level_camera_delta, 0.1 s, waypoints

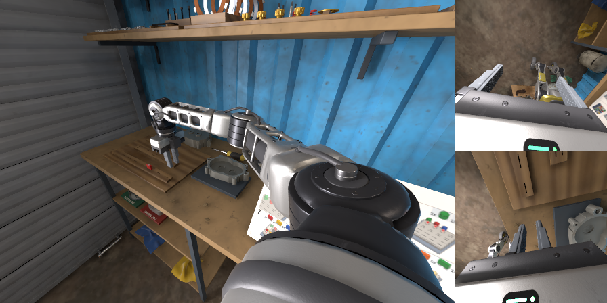R -210 378 527, 0 100 0, 53 0 85, 21. L -413 152 -186, 0 100 0, 53 0 85, 110. Base. Head -58 32. Camera 506, 0 53 85, 100 0 0

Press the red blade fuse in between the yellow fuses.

R493500498500500500500 L500500500 B501500500 E501500
